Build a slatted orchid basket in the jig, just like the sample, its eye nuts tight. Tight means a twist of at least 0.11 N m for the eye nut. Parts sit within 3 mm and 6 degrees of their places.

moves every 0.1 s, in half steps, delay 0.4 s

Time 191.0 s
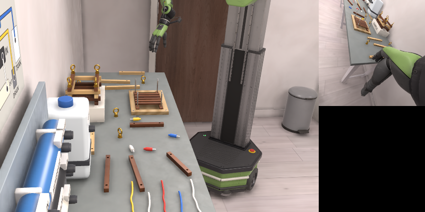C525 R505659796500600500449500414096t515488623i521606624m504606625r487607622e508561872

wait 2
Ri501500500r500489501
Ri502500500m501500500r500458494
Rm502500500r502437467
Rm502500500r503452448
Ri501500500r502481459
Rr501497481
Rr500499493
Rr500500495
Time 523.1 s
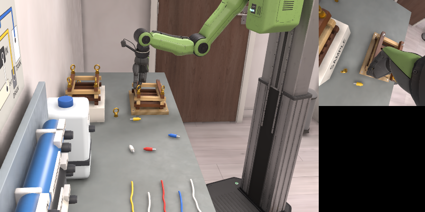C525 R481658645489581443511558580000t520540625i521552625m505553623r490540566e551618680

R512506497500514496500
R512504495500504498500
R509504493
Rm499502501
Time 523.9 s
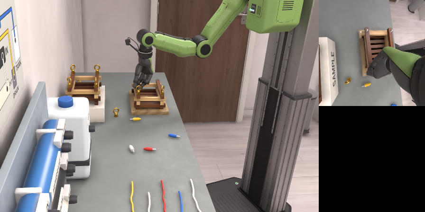C525 R481659646467580450541560569000t520540625i521552625m505551625r490540566e553619680

Rt498490499i502510500m502522501
Rt499496500i501505500m502520503
Rt500499500m501516503
Rm500505503
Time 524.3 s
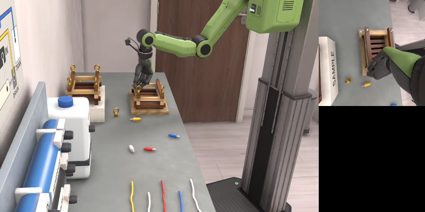C525 R481658645467580449540560569004t517535625i522556625m506553623r490540566e553619679

Rm499493501
Rm498490500
hold
Rm500497500
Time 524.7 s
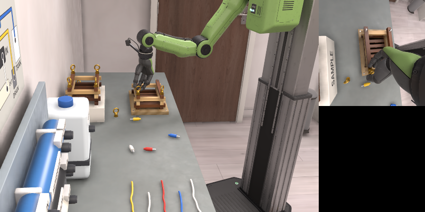C525 R482659645468580449541560569029t515526625i524566625m508576625r490540566e553620679

R500498500500486500500m500498500
R498498500502462500500m500497500
R496498502504444500500m500497499
R494500501504438500500
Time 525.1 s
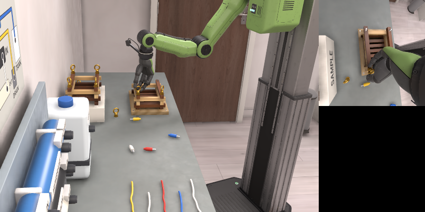C525 R482659645468580449541560569025t515527625i524566625m506568626r490540566e553620679

R494500499502436500500
R494500499502436500500m500501500
R494500497502436498500
R494500497502438498500
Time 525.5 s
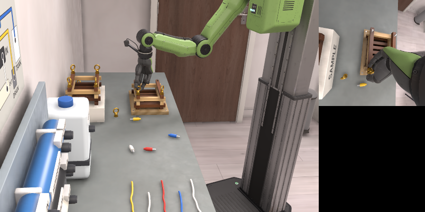C525 R482659645481581444523559578024t515527625i524566625m506566626r490540566e552619680

R494500497502446498500
R496500498502464498500
R500500500500482500500
hold
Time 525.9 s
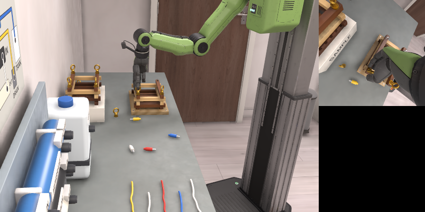C525 R482659645509582444486557581024t515527625i524566625m506566625r490540566e549617680

R500498500500498500500
hold
hold
Rt501514499i497493500m497491500
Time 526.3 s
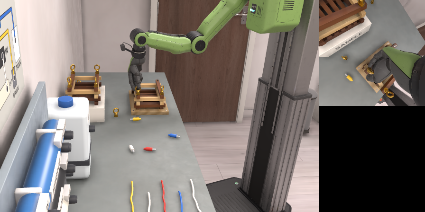C525 R482659645525582449464557574024t515527625i524566625m506566625r490540566e547615680

hold
Ri498493500m499490499
Rt501510498i499493499m500493498
R500502500t501514497i500495500m501488496
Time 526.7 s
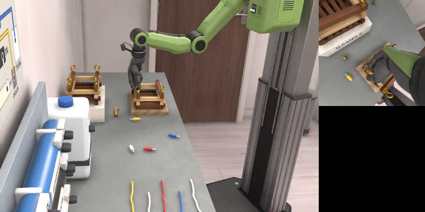C525 R482659645526583450463557574024t515527625i524566625m506566625r490540566e547615680

Rt501519495i500494500
Rt501523493i500493499
Rt501527490i500491498
Rt500526490i499491496
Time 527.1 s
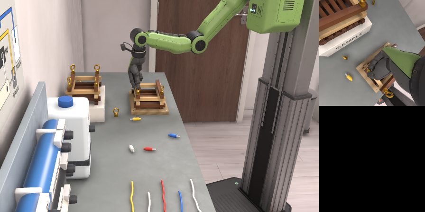C525 R482659645525583450463556574007t516536625i521558626m504559626r490540566e547615680

Rt499524490
hold
hold
R502504498500508500500
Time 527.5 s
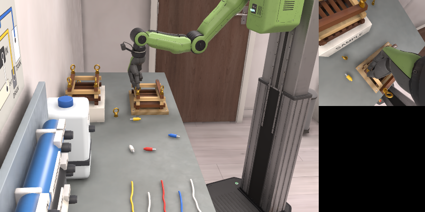C525 R482658645525583450463556574005t516537626i522556627m504558626r490540566e546615680

R504502498498518500500
R506502499498532500500
R506504499498544500500t497510496
R508504499498552502500t498514493
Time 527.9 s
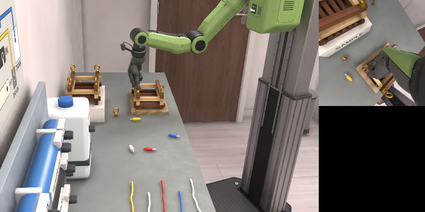C525 R482659645525583450463556574005t516536626i521554625m504557626r490540566e546615680

R508502497496552502500t499521490i500495498
R510502495496552500500t501528488i500499500
R508500495498550500500t503535484
R508502495498546500500t502533486
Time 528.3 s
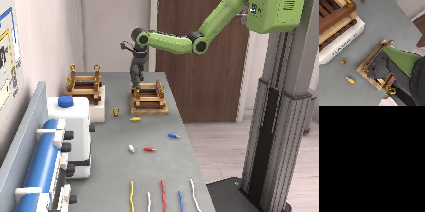C525 R482659645514583445479556580005t515534626i521552625m504557626r490540566e548616681

R508504495496540500500
R506504495496534500500
R506504495498526500500
R503506494498514500500
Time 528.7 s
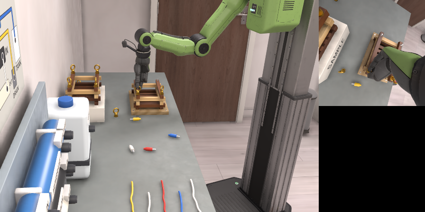C525 R482659646492582443509558581006t513534625i521551625m504558626r490540566e551618681

hold
hold
Rt503524491m500490496
Rt501508498i500499500m500496499
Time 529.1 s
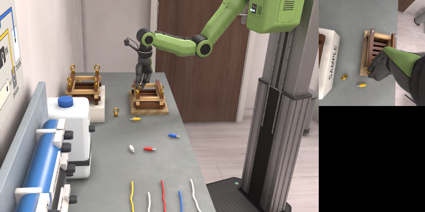C525 R482658646477581446528559576006t512535624i521551625m504560627r490540566e552619680

Rt500499500i500501500m500501500
Rt500498500i500503500m500503500
Rt500498499i500504500m500504500
Rt500497499i499505500m500504500
Rt502494500i501512501m501507500
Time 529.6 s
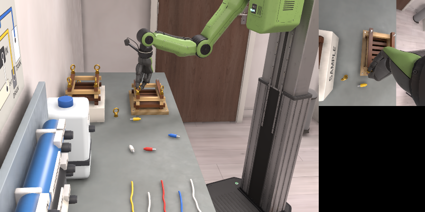C525 R482658646476581446530559575006t511534625i521551625m504560627r490540566e552619680

R500498500t503495500i502511501m501504499
R500498500t503498500i503508500m501501499
R500498500i502503500m501498499
hold
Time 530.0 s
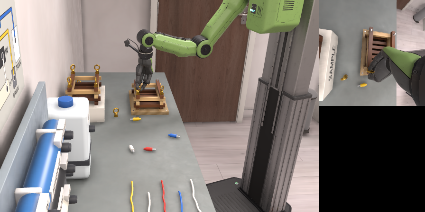C525 R482659645476581446530559575013t511531624i520555625m504564627r490540566e553620680

hold
hold
R500500500500496500500
R496498498502474500500
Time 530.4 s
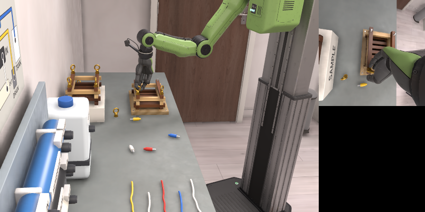C525 R482659645476581446530559575025t514527624i523566625m506567625r490540566e553620680

R492498499502450500500
R494498499502454500500
R498500500502472500500
R500500500502488500500
hold
